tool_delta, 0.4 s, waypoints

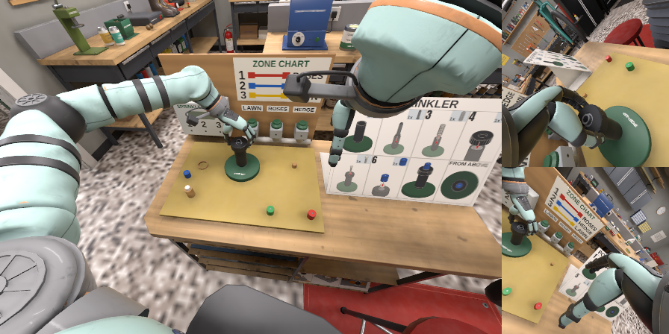R 130 206 229, 0 100 0, 34 0 94, 81, tips 13 -10 103, 18 89 104, 3 90 105. L -56 390 430, -1 100 0, -99 -1 15, 50, tips 14 -7 104, 18 -69 105, 3 -70 105. Camera 528, -4 76 64, 100 5 0

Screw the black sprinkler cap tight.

R500501500500500500500 L500499500501500546485t498488499i500506499m500503500
